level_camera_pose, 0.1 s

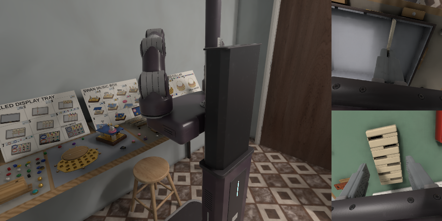R 335 440 1328, 0 100 0, -82 0 -58, 70. L -40 445 976, 3 100 -3, -78 0 -63, 3. Base. Camera 497, -3 36 93, 100 7 0
R584610582500600500418500442070 L490611494503600497422500437003 B500500500

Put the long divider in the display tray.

L490612494503600497423500437000
